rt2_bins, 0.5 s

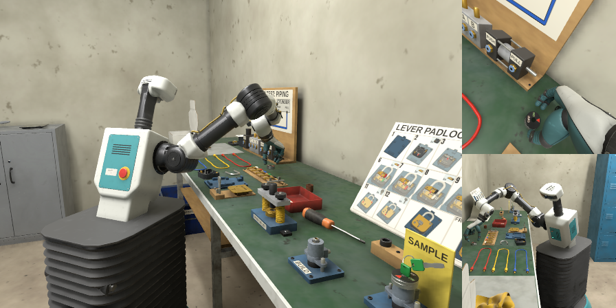R 580 -385 38, 11 16 -98, 82 -57 0, 49, tips 15 15 125, 24 79 126, 6 79 125, -10 40 65, -21 39 59. Base. Camera -869 -804 365, 90 39 -19, 39 -92 -2

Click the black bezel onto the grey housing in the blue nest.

0 129 129 115 128 128 128 129 128 127 127 128 128 128 128 128 128 128 129 128 128 128 129 128 128 128
